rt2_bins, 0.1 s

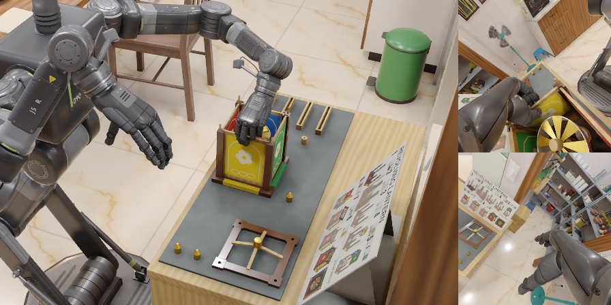R 416 -361 1365, 0 0 -100, 100 0 0, 96, tips 15 -12 123, 21 106 124, 4 106 125, -13 107 122, -28 104 102. L 465 147 1023, -4 -4 -100, 14 99 -5, 1, tips 15 -36 124, 24 -53 125, 6 -51 125, -10 -42 58, -22 -41 52. Base. Camera 867 -1164 2119, -25 73 -64, 94 35 3

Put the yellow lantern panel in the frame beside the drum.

0 128 128 128 128 128 128 0 128 128 128 128 128 128 128 128 128 128 128 128 128 128 128 128 128 127 128 128 128 255 128 128 128 128 128 128 128 128 128 128 128 128 128 128 128 128 128 128
